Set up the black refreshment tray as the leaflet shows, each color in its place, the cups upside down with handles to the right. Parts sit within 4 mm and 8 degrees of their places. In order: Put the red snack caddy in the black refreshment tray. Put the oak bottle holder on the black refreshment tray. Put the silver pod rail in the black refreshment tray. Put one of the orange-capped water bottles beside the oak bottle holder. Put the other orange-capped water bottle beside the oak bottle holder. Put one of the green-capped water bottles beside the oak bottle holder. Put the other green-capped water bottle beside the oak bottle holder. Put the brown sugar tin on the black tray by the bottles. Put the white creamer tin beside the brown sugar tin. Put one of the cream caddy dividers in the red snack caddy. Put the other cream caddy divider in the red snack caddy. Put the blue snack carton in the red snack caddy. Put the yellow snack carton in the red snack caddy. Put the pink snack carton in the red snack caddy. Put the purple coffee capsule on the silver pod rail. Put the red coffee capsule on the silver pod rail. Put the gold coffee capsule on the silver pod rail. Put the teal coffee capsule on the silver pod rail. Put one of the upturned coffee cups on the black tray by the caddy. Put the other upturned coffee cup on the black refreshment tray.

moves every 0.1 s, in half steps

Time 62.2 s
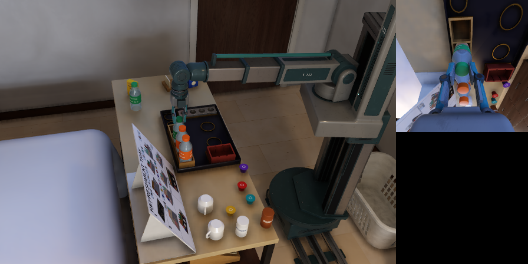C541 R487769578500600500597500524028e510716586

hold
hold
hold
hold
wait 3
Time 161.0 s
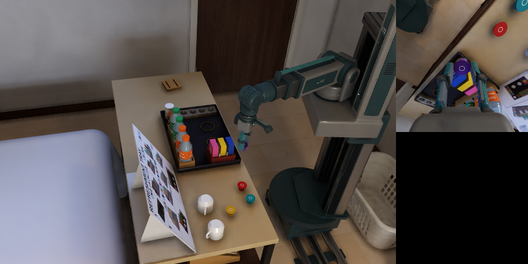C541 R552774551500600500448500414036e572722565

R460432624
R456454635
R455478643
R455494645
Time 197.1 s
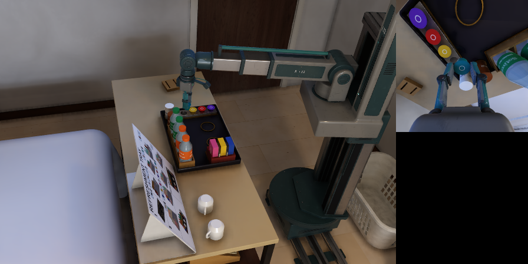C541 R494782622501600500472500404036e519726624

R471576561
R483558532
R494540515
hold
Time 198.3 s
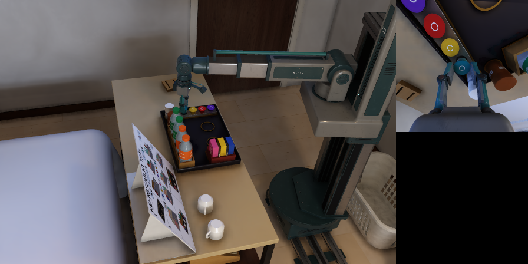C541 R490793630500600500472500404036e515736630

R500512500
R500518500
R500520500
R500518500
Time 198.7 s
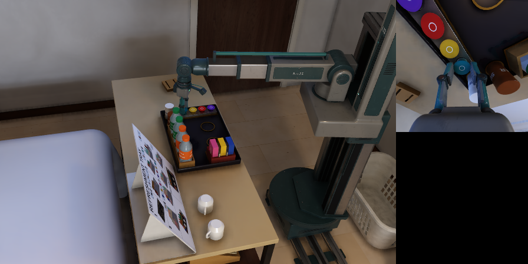C541 R490796630500600500472500404036e515738630

R500516500
R500512500
hold
hold
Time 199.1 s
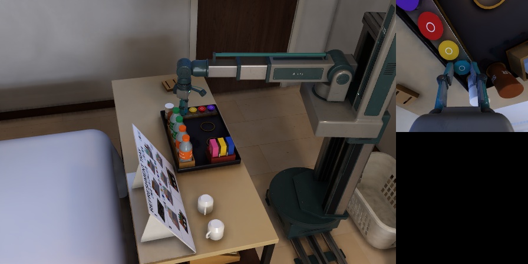C541 R490797630500600500472500404036e515740630

hold
hold
hold
R500502500500500500511
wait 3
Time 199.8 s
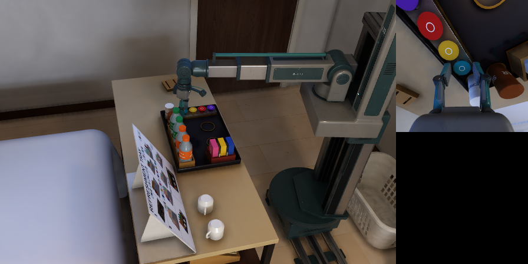C541 R490797630500600500472500404047e515740630

hold
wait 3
R500480500500500500530
R500458498
R501422492
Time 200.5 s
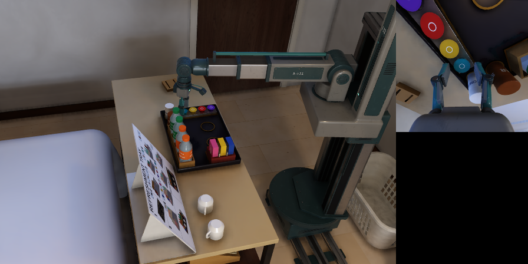C541 R490795630500600500472500404054e515738630

R503392482500502500500
R505374466500504500500
R510368447500506500500
R513376423500508500500
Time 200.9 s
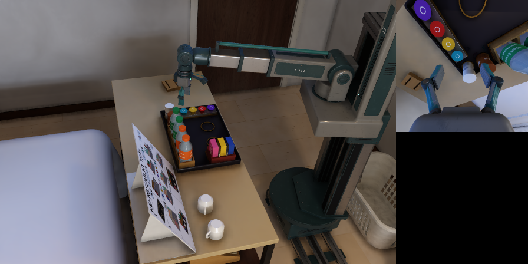C541 R491778626500600500471500404077e516723627

R516390403500512500500
R518408385500514500500
R522428372500516500500
R524446362498516500500
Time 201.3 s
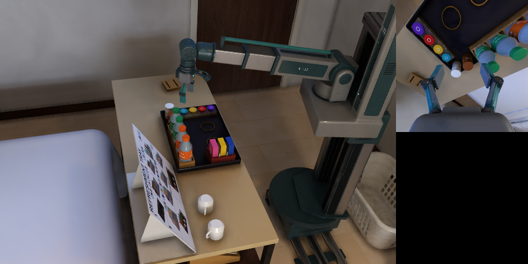C541 R494761607500600501463500407077e518710613

R525460356498516500500
R525472354498516500500
R525482352500518500500
R525492350500518498500
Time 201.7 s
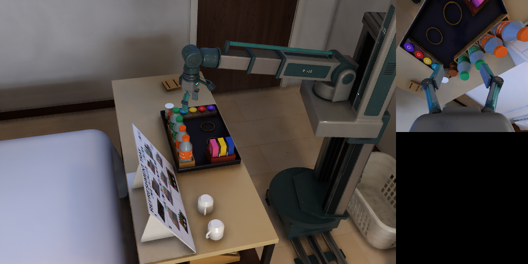C541 R498757588500600500456500410077e521705594

R526500348500518498500
R526506348498518500500
R525510350498516500500
R525516350498516500500
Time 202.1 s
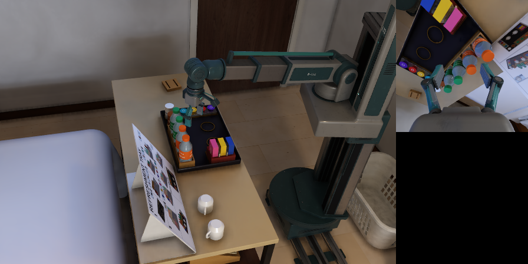C541 R502757564500600501448500415077e524705574

R525520350498516500500
R525524350498518500500
R525526350498518500500
R525528352500518500500
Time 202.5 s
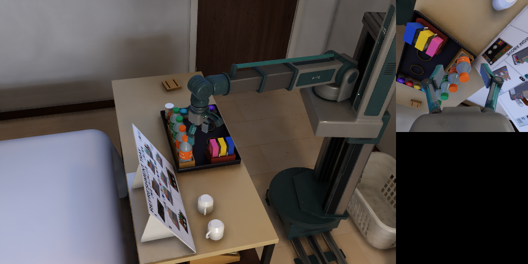C541 R506760541500600500440500420077e527708554

R525530352500516500500
R525534354500516500500
R525542356498516500500
R524552360498516500500
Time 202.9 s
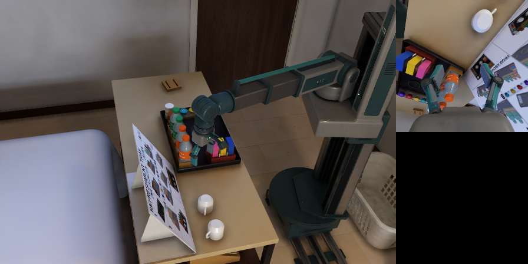C541 R510766518500600501433501426077e529712533

R523562364498516500500
R521578378500514500500
R517590395500512500500
R513592425500508500500
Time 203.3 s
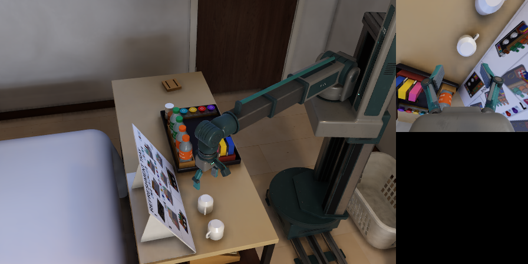C541 R513778497500600501427501432077e531722515

R509582453498506500500
R506560475
R502538488
R501520496
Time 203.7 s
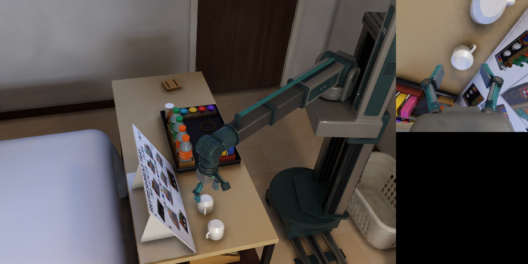C541 R514788493500600500426500433077e532731510

hold
hold
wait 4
R500506500
R500516500500500502500
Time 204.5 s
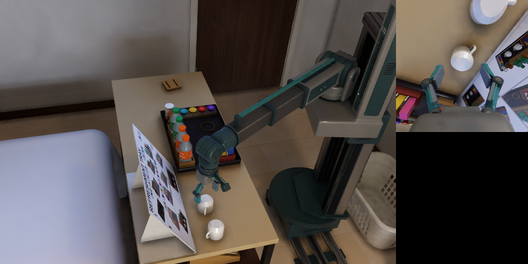C541 R514789493500600500426500433077e532732510

R500534500
R500548502
R500552500
R500548500
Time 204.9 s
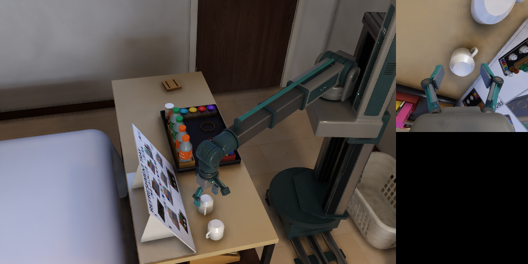C541 R514795493500600500426500433077e532738510

R500534500
R500522500
hold
hold
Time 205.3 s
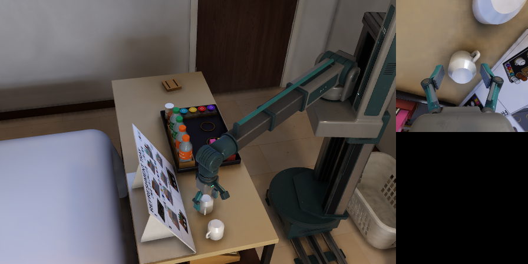C541 R514799493500600500426499433077e533742510

hold
R500500500500500500474
hold
hold
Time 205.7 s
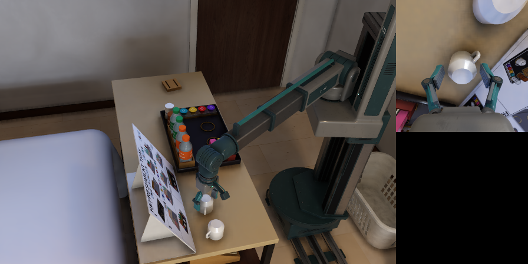C541 R514799493500600500426499433072e533742510

hold
hold
hold
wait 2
R500480502500498500500
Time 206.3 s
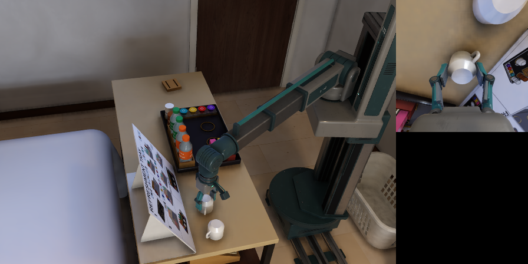C541 R514799493500600500426499433057e533742510

R501460506500494498500
R501438518500482498500
R504428531500468500500
R504432541500456500500
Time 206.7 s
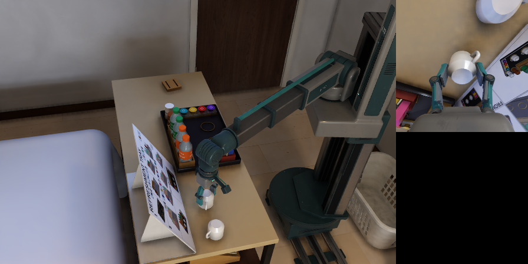C541 R514792495500600500431500428057e532735512

R506444545500450500500
R507454548500448500500
R507464548500448500500
R507468548500446500500
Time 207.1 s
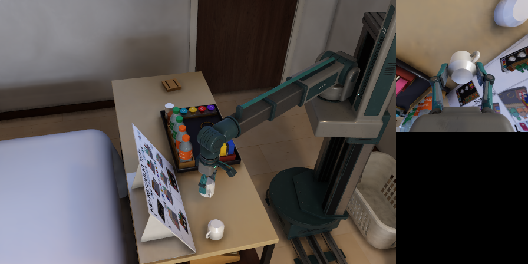C541 R515784502500600500453500412057e534728519

R505472547500446500500
R505474547502446500500
R507476548502448500500
R507476548502448500500
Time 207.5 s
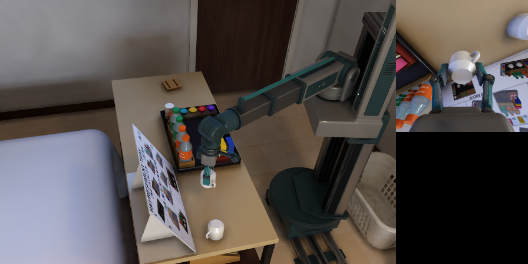C541 R516780508500600500476500403057e535725525

R507478548500448500500
R505478547500448500500
R505478549500448500500
R507478548500446500500
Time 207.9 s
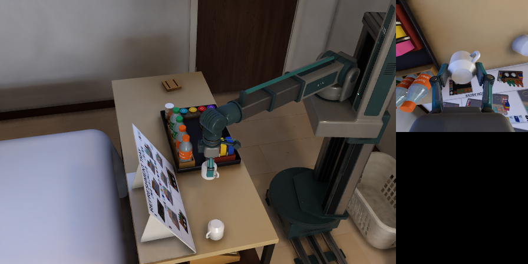C541 R517776517500600500508500400057e537722532

R507478548500446500500
R507480548500446500500
R505480547500448500500
R505482549500448500500
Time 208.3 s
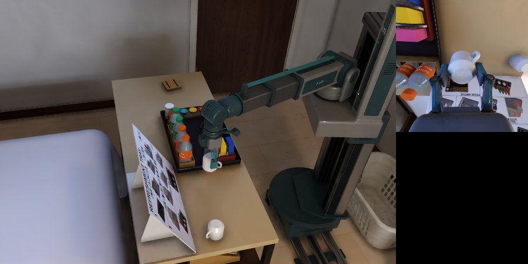C541 R518774523500600500533500405057e538719539

R507482548500448500500
R507482548502446500500
R507482548502446500500
R507484549502446500500
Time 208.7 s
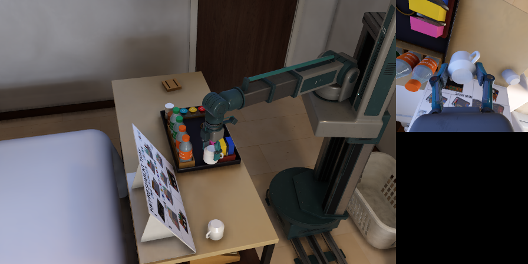C541 R519771531500600500561500421057e539717546

R507484549500448500500
R507484548500448500500
R505486547500448500500
R505486547500448500500
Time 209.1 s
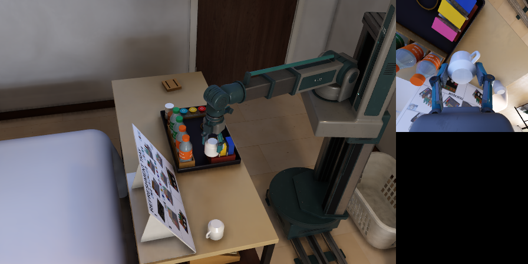C541 R520769538500600500578500438057e541715553

R505488547500446500500
R507488548500446500500
R507490549500446500500
R507492549500448500500
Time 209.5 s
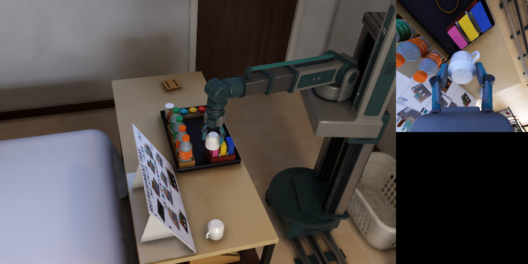C541 R521766546500600500594500466057e542714559

R507494548502448500500
R505494547502448500500
R505496547502446500500
R505496547500446500500
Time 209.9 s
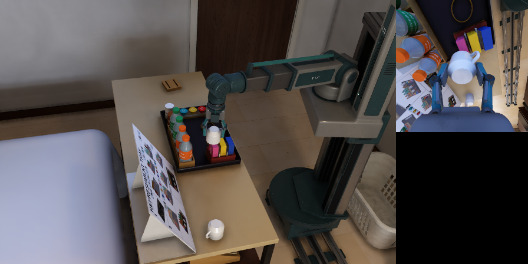C541 R522766554500600500600500494057e543713566

R507498548500446500500
R507500548500448500500
R507504549500448500500
R507508548500448500500
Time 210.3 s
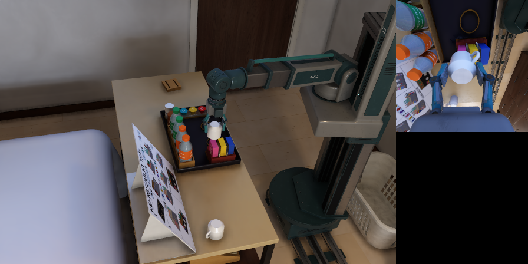C541 R523766561500600500597500522057e545713572

R507510548500448500500
R507514548500446500500
R507518548500446500500
R505524547502446500500
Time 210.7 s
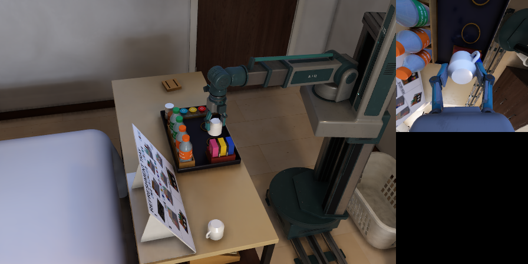C541 R524768568500600500587500549057e546715579

R505530549502448500500
R505542547502448500500
R507554548500448500500
R508576546500450500500
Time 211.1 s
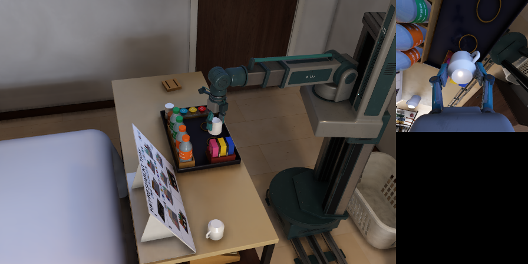C541 R525774576500600500570500571057e548720585

R507594539500456500500
R504600531500466500500
R503594521500478500500
R503570510500488500500
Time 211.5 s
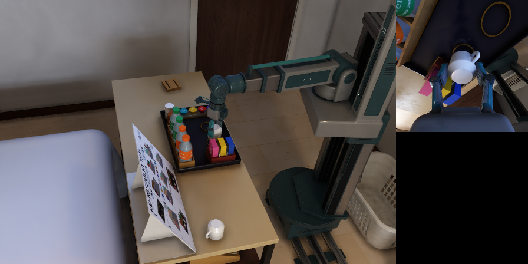C541 R525787581500600500555500584057e549732590

R501546504
R500524502
hold
hold
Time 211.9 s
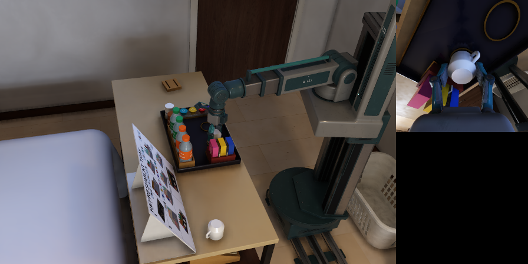C541 R525794582500600500552500586057e549737591

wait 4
R502502500500498500500
R502506500
R502512500
R502514500
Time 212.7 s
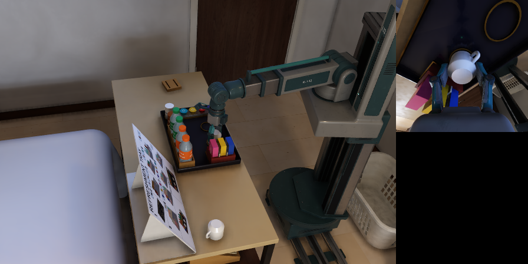C541 R526795582500600500551500586057e549738591

R500514500
R500512500
hold
hold
